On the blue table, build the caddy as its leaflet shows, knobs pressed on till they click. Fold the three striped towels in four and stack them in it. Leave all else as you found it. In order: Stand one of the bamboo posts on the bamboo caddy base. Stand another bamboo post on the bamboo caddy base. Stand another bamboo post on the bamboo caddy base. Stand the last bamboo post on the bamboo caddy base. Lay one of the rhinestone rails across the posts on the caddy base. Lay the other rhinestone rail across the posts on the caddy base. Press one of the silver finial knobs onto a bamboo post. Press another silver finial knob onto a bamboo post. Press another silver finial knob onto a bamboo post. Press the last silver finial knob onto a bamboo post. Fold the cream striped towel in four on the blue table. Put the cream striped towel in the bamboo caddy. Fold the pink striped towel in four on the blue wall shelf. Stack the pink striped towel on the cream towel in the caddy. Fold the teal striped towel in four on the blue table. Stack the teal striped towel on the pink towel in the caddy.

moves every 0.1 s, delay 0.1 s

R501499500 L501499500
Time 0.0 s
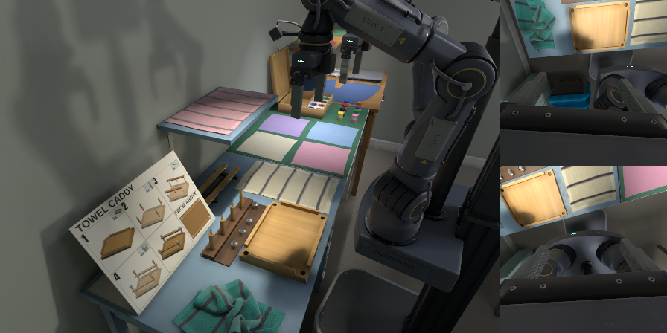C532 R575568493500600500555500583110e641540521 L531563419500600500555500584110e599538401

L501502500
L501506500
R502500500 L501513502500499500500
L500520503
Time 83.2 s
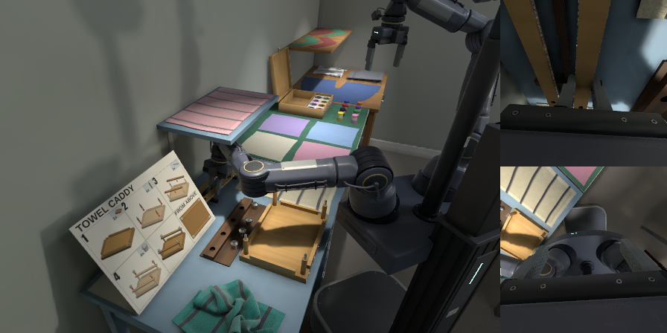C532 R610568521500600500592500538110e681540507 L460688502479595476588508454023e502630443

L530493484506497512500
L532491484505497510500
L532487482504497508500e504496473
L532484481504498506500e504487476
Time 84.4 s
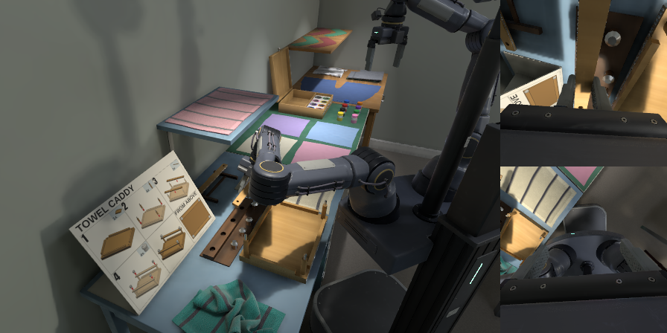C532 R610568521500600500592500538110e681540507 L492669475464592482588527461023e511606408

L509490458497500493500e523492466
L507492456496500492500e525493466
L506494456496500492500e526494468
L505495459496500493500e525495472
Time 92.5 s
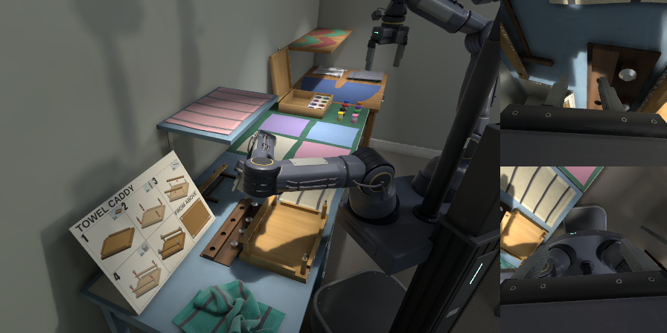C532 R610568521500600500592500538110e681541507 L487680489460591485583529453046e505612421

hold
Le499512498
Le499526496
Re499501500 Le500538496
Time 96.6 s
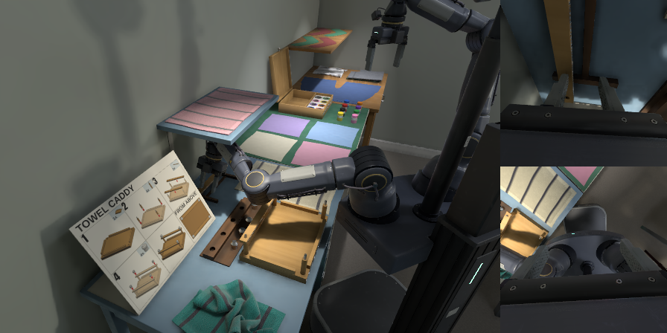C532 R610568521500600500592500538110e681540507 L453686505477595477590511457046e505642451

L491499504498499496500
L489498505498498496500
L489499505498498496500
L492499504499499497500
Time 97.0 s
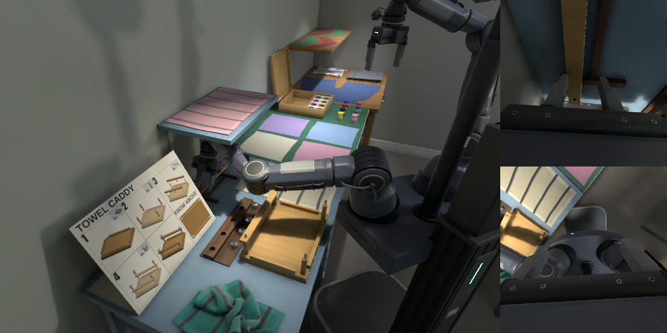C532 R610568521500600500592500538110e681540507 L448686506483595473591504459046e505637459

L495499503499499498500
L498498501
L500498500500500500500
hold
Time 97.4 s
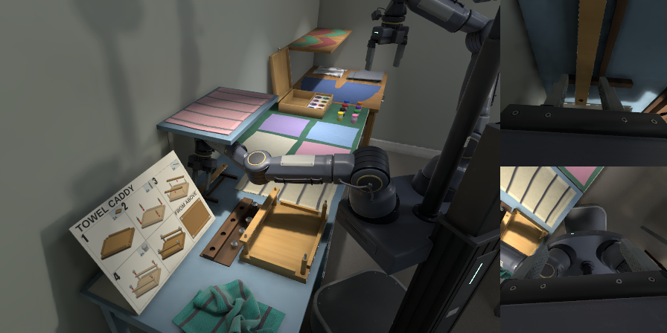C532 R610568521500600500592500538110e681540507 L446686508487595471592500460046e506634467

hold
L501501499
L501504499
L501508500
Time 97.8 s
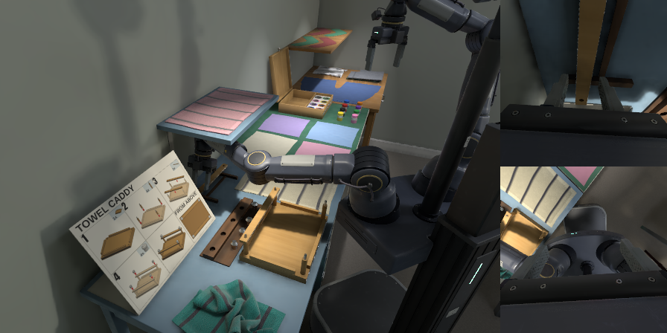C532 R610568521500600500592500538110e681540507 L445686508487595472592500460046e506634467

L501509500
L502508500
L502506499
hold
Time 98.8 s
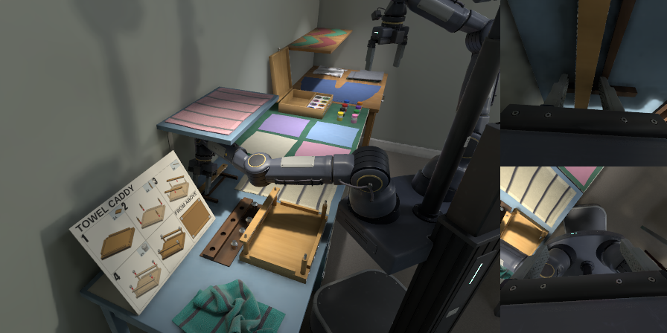C532 R610568521500600500592500538110e681540507 L445691508487595472592500460046e506636467

L501499499
L501499499500500500463
hold
hold
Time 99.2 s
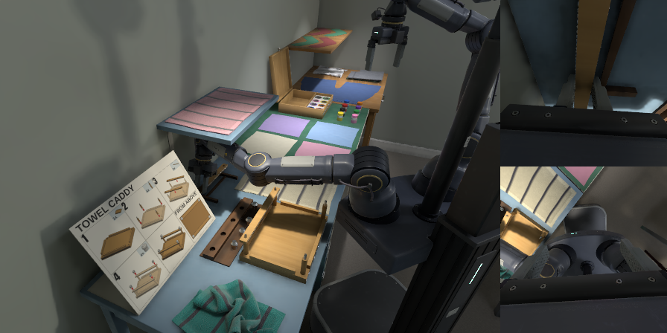C532 R610568521500600500592500538110e681540507 L445691508488595472592500460023e506636467

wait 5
L503495499501500501500
L505491498501500503500
L509490496502500505500
L514492493503500506500e496513470
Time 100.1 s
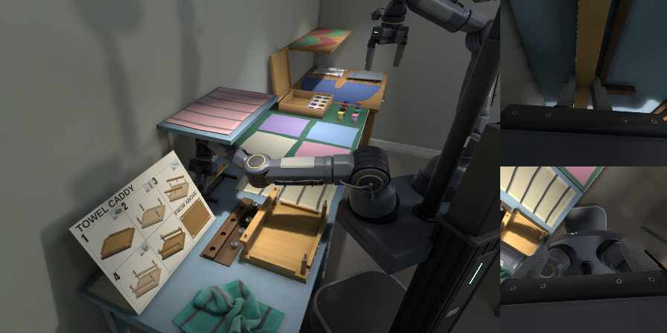C532 R610568521500600500592500538110e681540507 L446690507486595472592502460023e506636464

L524494489504500507500e496513458
L532495485504500509500e496503450
L539495482504500509500e496489448
L542495481505500509500e498483452
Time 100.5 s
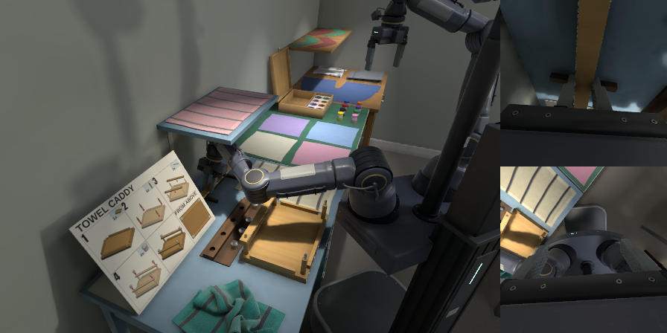C532 R610568521500600500592500538110e681540507 L455688503474594477590515460023e504640446

L542494481504500508500e500481459
L539491482503500506500e501480469
L535487483503500505500e502477474
L535484483503500505500e503475477
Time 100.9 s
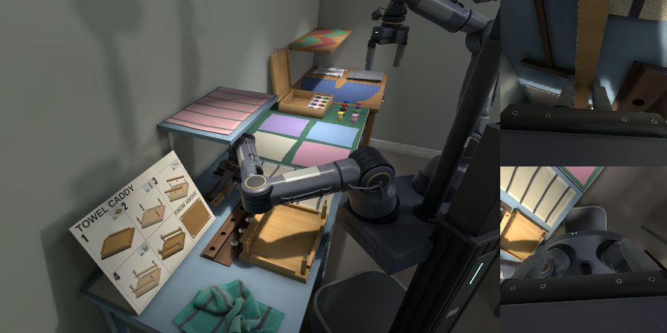C532 R610568521500600500592500538110e681540507 L472685496463591482588529461023e504632429

Re500500501 L535479484e502468483
L534477485499500500500e502458491
L533473487497501496500e503455495
L533468490495503492500e505451499
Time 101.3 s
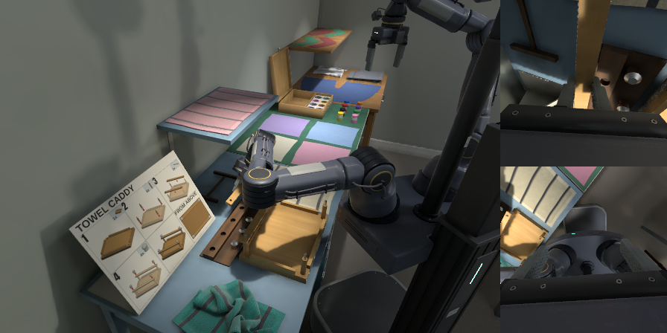C532 R610568521500600500592500538110e681541507 L487678489458589484586533461023e505619420

L532470492495505491500e506458501
L529479494496506492500e507468501
L526486495497508494500e507473499
L525490497497510495500e505481500
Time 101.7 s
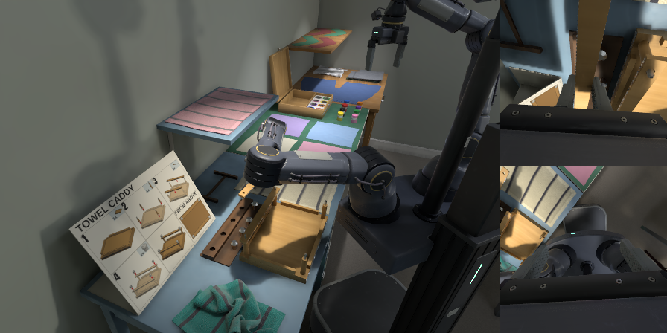C532 R610568521500600500592500538110e681540507 L500667485467592481586521454023e507601420

L525492497497513495500e504489499
L524493498497514495500
L523494498497515495500
L523494498497517496500
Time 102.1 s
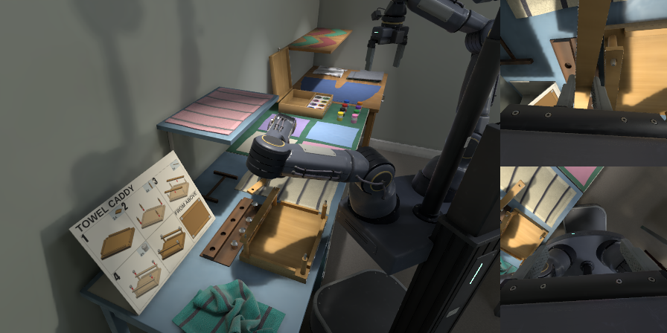C532 R610568521500600500592500538110e681541507 L510664484471594482578513438023e509595420

L523495498497518496500
L520496499497517497500e499501501
L519497500497516497500e498502503
L517497500498515498500e499501503
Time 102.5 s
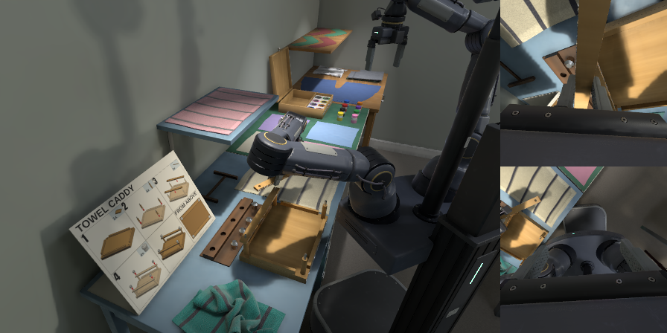C532 R610568521500600500592500538110e681540507 L519662484472595485560505420023e510594420

L515497500498513499500
L513497500498511499500
L509497500498508499500
L506498499499506499500
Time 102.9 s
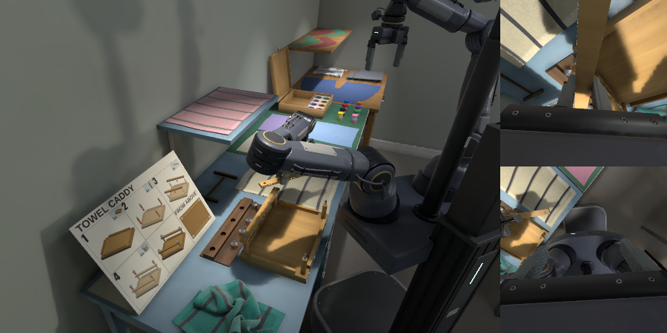C532 R610568521500600500592500538110e681540507 L525661484471595488543501410023e509594421

hold
hold
hold
B500500502
B501498508
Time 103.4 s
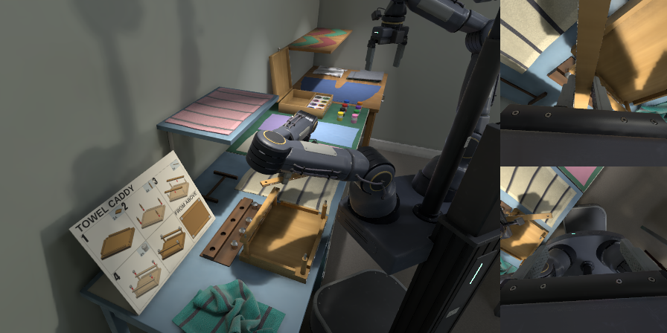C532 R610568521500600500592500538110e681540507 L526661484471595488538500408023e509593421

B502495520
L502499500 B503493532
B504491543
B505489552
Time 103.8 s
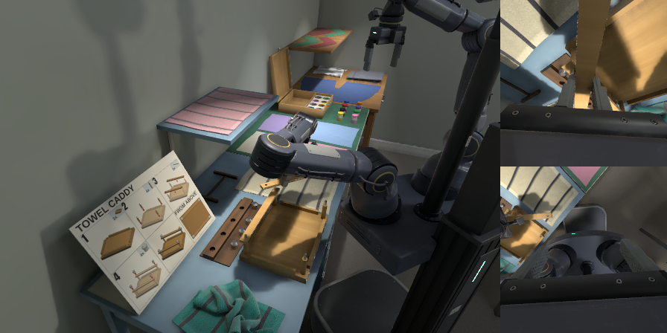C532 R608568521500600500590500543110e679540511 L526661479472595487543500410023e512593416

B506486562
B507485570
B508484575
B508483577
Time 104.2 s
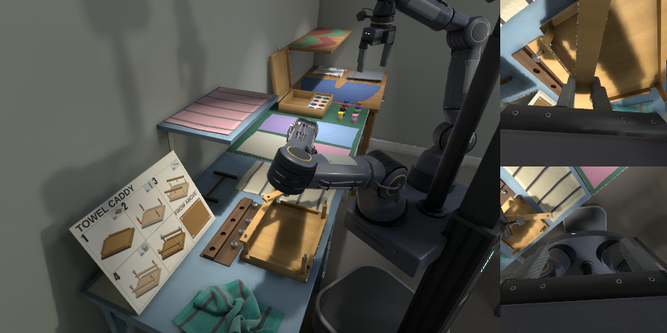C532 R600568519500600500581500558110e671540521 L527661463475595482558500419023e524593399

B508483579
B508484577
B508483578
B507484573
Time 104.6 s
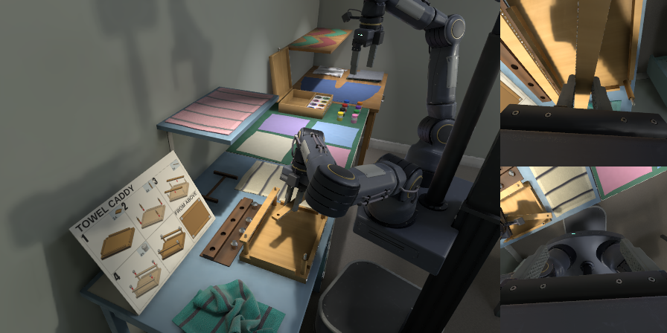C532 R590568514500600500566500575110e659540533 L531661443480595477575500434023e544593380

B507486565
B506488558
B505489550
B504491540
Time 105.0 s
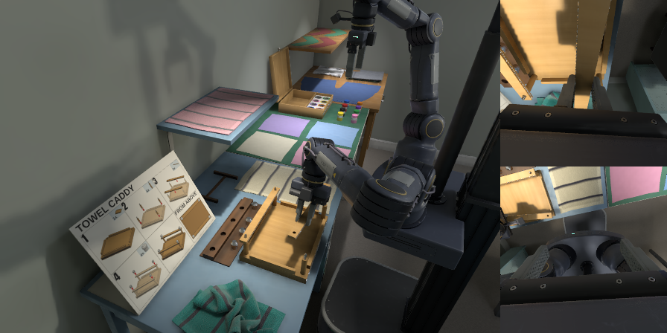C532 R582568508500600500549500587110e646540541 L539661427485595473587500451023e564593368

B503494529
B501497516
hold
hold
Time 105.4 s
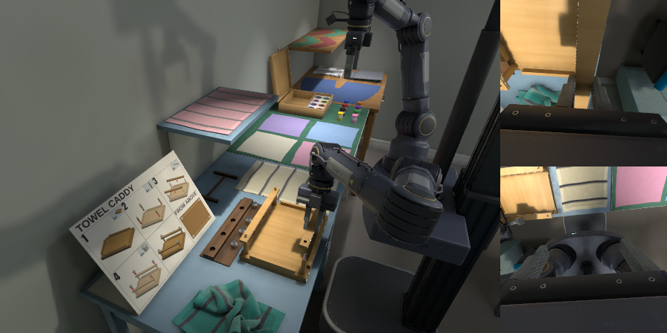C532 R579568505500600500541500591110e640540543 L543661421487595472591500459023e574593363

hold
hold
L501501500
L502503499
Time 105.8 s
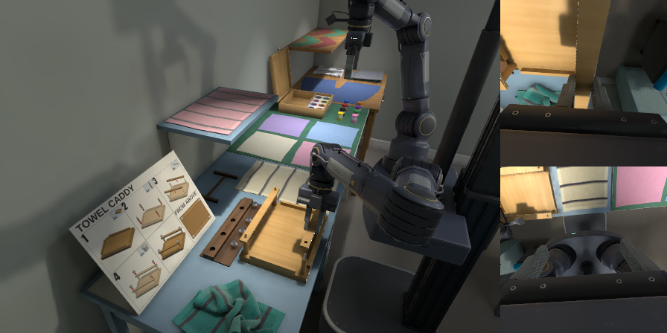C532 R579568505500600500541500591110e640540543 L544661420487595472591500459023e574593363

L502506499
L502509499500499500500
L502510499
L502509499
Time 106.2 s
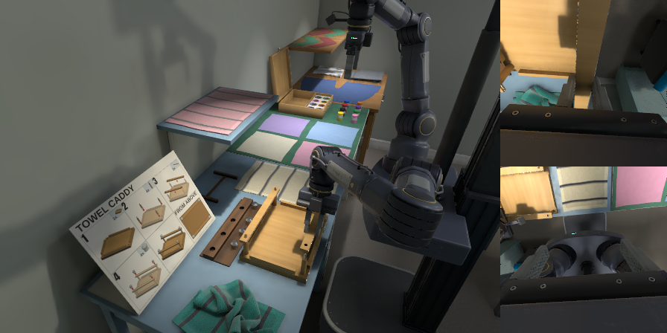C532 R579568505500600500541500591110e640540543 L544664420488595471591500460023e574595363

L502507499
L501505499500499500500
hold
hold
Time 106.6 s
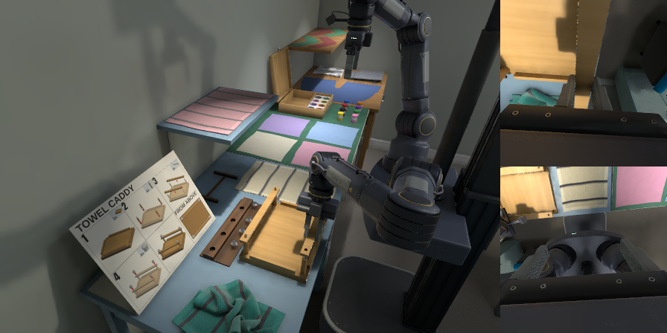C532 R579568505500600500541500591110e640540543 L544667419488595471592500460023e573596363

hold
hold
L502499500
hold
L502499500
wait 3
L501500501
L501502501
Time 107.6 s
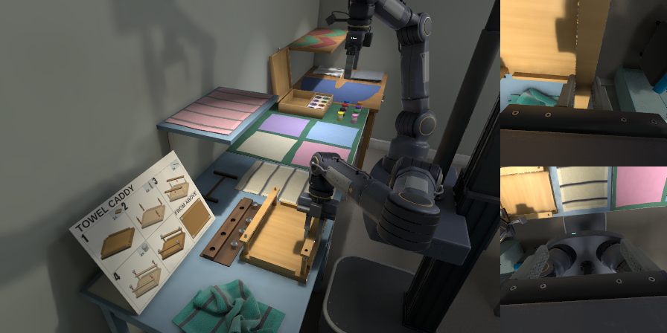C532 R579568505500600500541500591110e640540543 L544667419488595471592500461023e573596363

L501503501
L501503500
L501504500
L502504501e498507499
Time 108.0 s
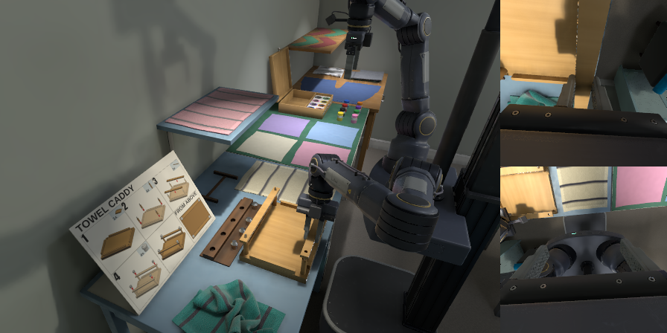C532 R579568505500600500541500591110e640540543 L544669419488595471592500461023e573597363

L502503501
L501502501
L501501500
hold
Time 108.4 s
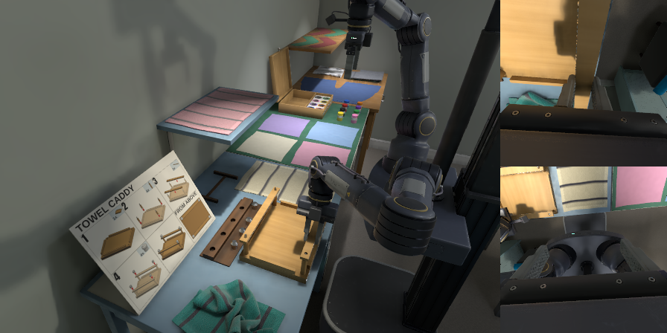C532 R579568505500600500541500591110e640541543 L544671419488595471592500461023e572599362

hold
hold
L501500501
L501501501
L501503501
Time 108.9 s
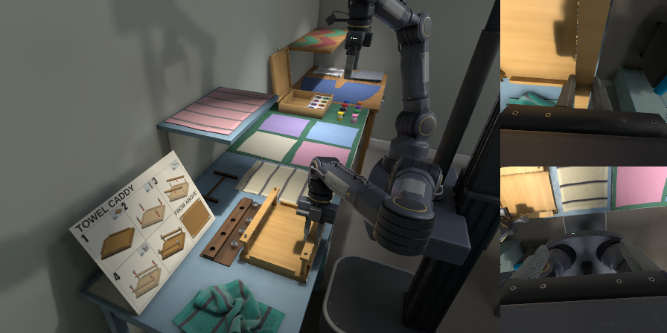C532 R579568505500600500541500591110e640540543 L544671419488595471592500461023e572599362

L501504500
L501504500
L501504500
L501503501
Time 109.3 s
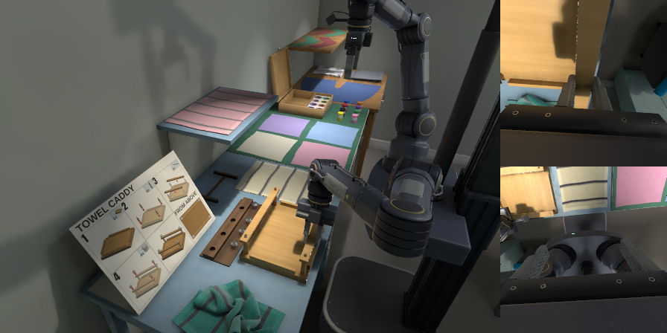C532 R579568505500600500541500591110e640540543 L544673419488595471592500461023e571601362

L502502501
hold
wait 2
L501500500
L501500500500500500510
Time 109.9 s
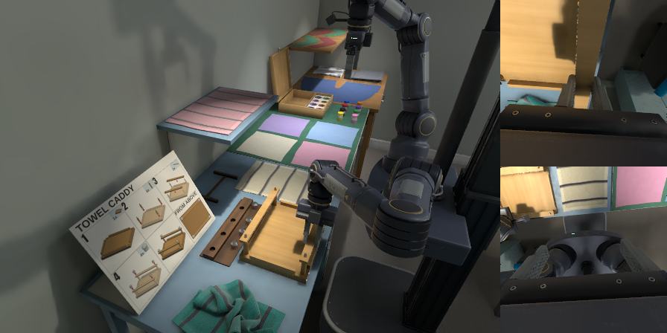C532 R579568505500600500541500591110e640540543 L544674419488595471592500461023e571601363

L501499500500500500504
L502499500500500500516
hold
hold
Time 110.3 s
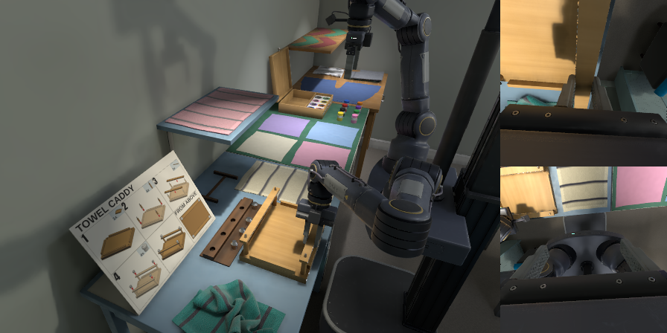C532 R579568505500600500541500591110e640541543 L544674419488595471592500461025e571601363

L501499500
L501499500500500500505
hold
L501497500
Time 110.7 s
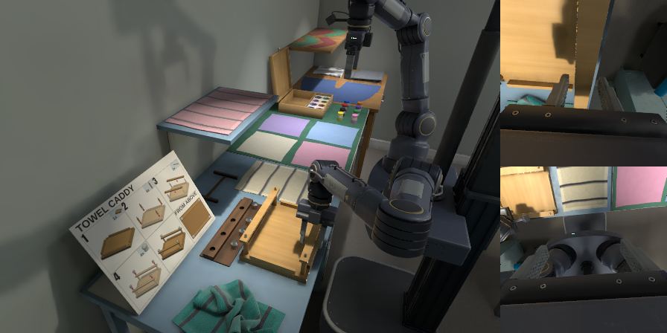C532 R579568505500600500541500591110e640541543 L544674419488595471592500461044e571601363

L501490501
L501482501e504491500
L501479500
L502482500
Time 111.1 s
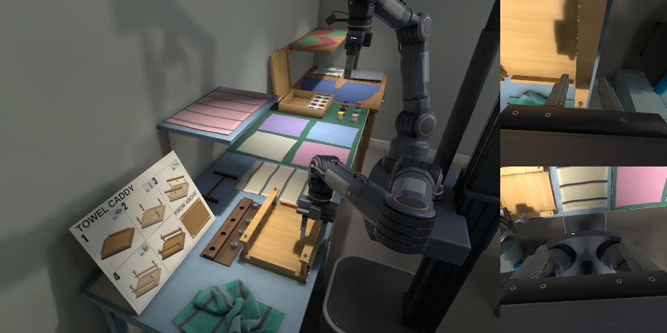C532 R579568505500600500541500591110e640540543 L544669419488595471592500461044e572599363

L502488500
hold
hold
hold
L499498501500498500500
